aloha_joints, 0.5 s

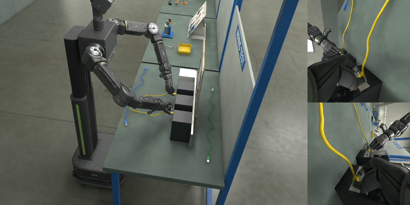R joints 64 39 -109 87 -10 -7 28, 553 -99 65, 67 2 -74, -1 100 2, 3, tips 13 29 104, 14 51 105, 5 37 52, -9 36 47, -19 36 42. L joints 79 36 -127 86 10 -1 8, 552 125 65, 67 0 -75, 20 96 17, 2, tips 18 -30 104, 13 -51 105, 6 -37 53, -8 -36 47, -18 -35 43. Torso joints 837. Base. Camera 603 -1585 1329, -9 78 -62, 99 15 5
[1.371, 0.628, -2.220, 1.493, 0.173, -0.019, 0.143, 0.02, 0.018, -0.030, 0.104, 0.013, -0.051, 0.105, 0.006, -0.037, 0.053, -0.008, -0.036, 0.047, -0.018, -0.035, 0.043, 1.123, 0.681, -1.898, 1.512, -0.183, -0.123, 0.492, 0.03, 0.013, 0.029, 0.104, 0.014, 0.051, 0.105, 0.005, 0.037, 0.052, -0.009, 0.036, 0.047, -0.019, 0.036, 0.042, 0.837, 0.000, 0.000, 0.000]

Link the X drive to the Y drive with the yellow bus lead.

[1.228, 0.695, -2.026, 1.499, 0.153, -0.059, 0.137, 0.00, 0.016, -0.062, 0.086, 0.020, -0.017, 0.085, 0.006, -0.038, 0.053, -0.009, -0.036, 0.047, -0.018, -0.034, 0.044, 1.123, 0.682, -1.898, 1.513, -0.183, -0.123, 0.492, 0.00, 0.017, 0.059, 0.089, 0.019, 0.020, 0.087, 0.005, 0.038, 0.052, -0.009, 0.036, 0.047, -0.018, 0.036, 0.042, 0.837, 0.000, 0.000, 0.000]
